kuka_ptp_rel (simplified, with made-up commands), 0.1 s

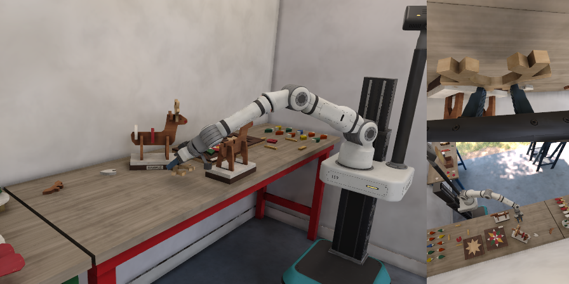R joints 29 63 56 -58 42 -92, 719 -512 62, 15 -73 -66, 98 20 0, 37. Torso joints 434. Base. Camera 1565 370 490, -75 -61 -26, -64 77 5

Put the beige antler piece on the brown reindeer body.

PTP_REL {A1 0.13, A2 -0.29, A3 -0.09, A4 1.40, A5 0.43, A6 -0.15}
GRIP(1.0)
